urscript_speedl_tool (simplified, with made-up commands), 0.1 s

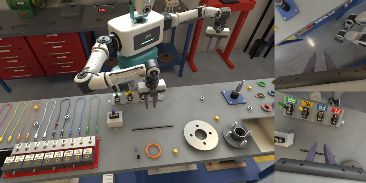R 53 703 555, 0 100 1, 99 0 16, 30. L 495 655 986, 0 100 0, -97 0 25, 34. Base. Camera 797, -2 73 68, 100 3 0

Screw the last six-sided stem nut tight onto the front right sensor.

right: speedl(in_tool([-0.171, -0.101, 0.021, 0.03, -0.06, -0.86]), a=5)
right: rq_move(194)
left: speedl(in_tool([0.000, 0.000, 0.000, 0.00, 0.00, 0.00]), a=5)
left: rq_move(187)
set_base([0.000, 0.000, 0.00])
